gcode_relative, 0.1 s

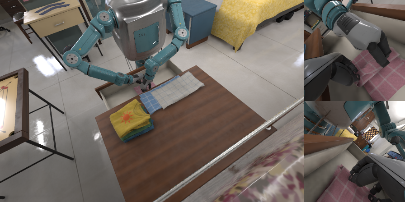R 331 -170 643, 0 30 -95, 0 95 30, 0, tips 16 43 123, 21 57 126, 4 57 125. L 422 -170 644, 0 29 -96, 0 96 29, 0, tips 16 -43 122, 21 -57 124, 4 -57 124. Base. Camera 1053 -409 1430, -55 21 -81, 51 85 -12

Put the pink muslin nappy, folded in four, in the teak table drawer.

T1 G91 G1 X0.5 Y6.9 Z-5.5 A0.0 B0.0 C0.0 S0.3
T2 G91 G1 X0.2 Y7.0 Z-5.3
